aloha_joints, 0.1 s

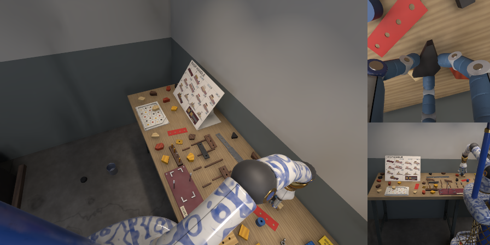R joints -14 62 -18 67 19 54 -43, 649 45 66, 0 0 -100, 80 60 0, 26, tips 0 -21 146, 18 11 146, -17 10 146. Torso joints 591. Base. Camera 143 -3 842, 32 60 -74, 90 -44 4
[-0.240, 1.083, -0.309, 1.163, 0.338, 0.940, -0.757, 0.18, 0.000, -0.021, 0.146, 0.018, 0.011, 0.146, -0.017, 0.010, 0.146, 0.591, 0.000, 0.000, 0.000]

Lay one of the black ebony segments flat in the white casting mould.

[-0.237, 1.087, -0.308, 1.157, 0.338, 0.943, -0.758, 0.08, 0.000, -0.009, 0.140, 0.002, 0.000, 0.137, 0.000, 0.001, 0.137, 0.591, -0.009, 0.009, 0.000]
